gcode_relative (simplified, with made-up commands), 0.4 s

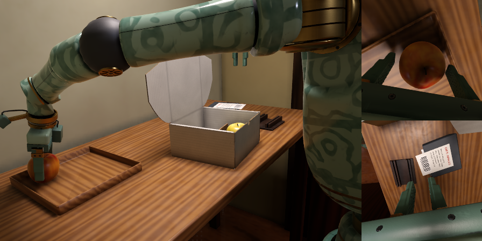R 550 -124 246, 1 1 -100, 93 37 1, 25. L 593 580 50, 25 11 -96, 90 -40 18, 92. Base. Camera -177 661 352, 79 -54 -29, -58 -81 -6

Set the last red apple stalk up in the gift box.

T2 G91 G1 X1.7 Y1.7 Z-7.3
